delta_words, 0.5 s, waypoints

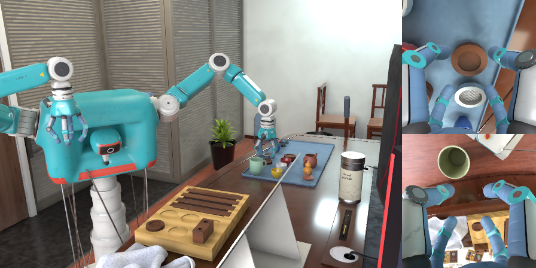R -414 284 1028, 0 100 1, 98 0 21, 51, tips 0 -32 123, 32 0 123, 0 32 123, -32 0 123. L 281 515 1502, 0 100 1, -91 0 -41, 64, tips 0 39 123, 39 0 123, 0 -38 123, -39 0 123. Base. Camera 564, -1 26 96, 100 3 0

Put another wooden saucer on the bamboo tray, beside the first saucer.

R right 0 open 1t500500501i500500500m500500500r500500500 L left 1 down 32 cw 1 tipleft 1 close 1t500500500i501500500m500499501r500500500 B500500500
